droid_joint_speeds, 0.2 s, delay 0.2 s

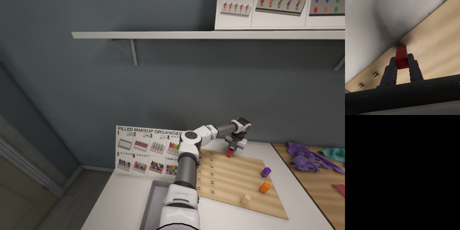R joints -1 82 91 62 97 85 -28, 795 -332 74, 0 0 -100, -57 -82 0, 22. Torso joints 682. Base. Camera 258 9 711, 82 8 -57, 10 -99 0

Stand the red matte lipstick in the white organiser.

[-0.03, 0.25, -0.14, 0.10, -0.16, 0.25, -0.05, 1.00, 0.000, 0.000, 0.000, 0.00]
